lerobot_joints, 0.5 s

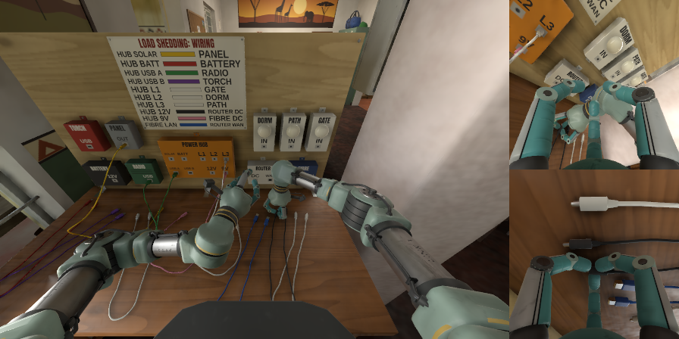R joints 73 14 -84 57 106 -99 -63, 611 -102 2, 0 0 -100, -74 68 0, 11, tips 0 -14 131, 11 4 130, -13 8 131. L joints 56 28 -78 132 5 -96 -86, 543 22 259, 95 -30 0, -5 -16 99, 32, tips 0 24 147, 21 -12 146, -21 -12 147. Torso joints 359. Base. Head 0 36. Camera 115 1 609, 81 0 -59, 0 -100 0
{"right_j1.pos": 73.4, "right_j2.pos": 13.5, "right_j3.pos": -84.0, "right_j4.pos": 57.5, "right_j5.pos": 105.9, "right_j6.pos": -99.4, "right_j7.pos": -62.8, "right_grip.pos": 8, "right_thumb_x.pos": 0.0, "right_thumb_y.pos": -13.5, "right_thumb_z.pos": 130.5, "right_index_x.pos": 10.8, "right_index_y.pos": 4.4, "right_index_z.pos": 130.0, "right_middle_x.pos": -12.8, "right_middle_y.pos": 7.6, "right_middle_z.pos": 131.3, "left_j1.pos": 55.7, "left_j2.pos": 28.4, "left_j3.pos": -78.2, "left_j4.pos": 132.4, "left_j5.pos": 4.9, "left_j6.pos": -96.1, "left_j7.pos": -86.3, "left_grip.pos": 23, "left_thumb_x.pos": 0.0, "left_thumb_y.pos": 23.7, "left_thumb_z.pos": 146.7, "left_index_x.pos": 21.0, "left_index_y.pos": -12.1, "left_index_z.pos": 146.5, "left_middle_x.pos": -21.1, "left_middle_y.pos": -11.9, "left_middle_z.pos": 146.8, "t1.pos": 359.0, "forward.pos": 0.0, "left.pos": 0.0, "turn_left.pos": 0.0, "pan.pos": 0.1, "tilt.pos": 36.0}

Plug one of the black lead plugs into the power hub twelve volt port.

{"right_j1.pos": 82.9, "right_j2.pos": 20.5, "right_j3.pos": -85.5, "right_j4.pos": 75.4, "right_j5.pos": 118.0, "right_j6.pos": -109.1, "right_j7.pos": -45.6, "right_grip.pos": 0, "right_thumb_x.pos": 0.0, "right_thumb_y.pos": -9.8, "right_thumb_z.pos": 128.2, "right_index_x.pos": 5.8, "right_index_y.pos": 5.4, "right_index_z.pos": 128.0, "right_middle_x.pos": -4.8, "right_middle_y.pos": 1.6, "right_middle_z.pos": 126.3, "left_j1.pos": 54.9, "left_j2.pos": 23.4, "left_j3.pos": -78.6, "left_j4.pos": 133.4, "left_j5.pos": 5.9, "left_j6.pos": -99.8, "left_j7.pos": -87.8, "left_grip.pos": 23, "left_thumb_x.pos": 0.0, "left_thumb_y.pos": 23.8, "left_thumb_z.pos": 146.7, "left_index_x.pos": 21.1, "left_index_y.pos": -12.3, "left_index_z.pos": 146.4, "left_middle_x.pos": -21.1, "left_middle_y.pos": -12.5, "left_middle_z.pos": 146.8, "t1.pos": 359.1, "forward.pos": 0.1, "left.pos": 0.0, "turn_left.pos": 0.0, "pan.pos": 0.1, "tilt.pos": 36.0}
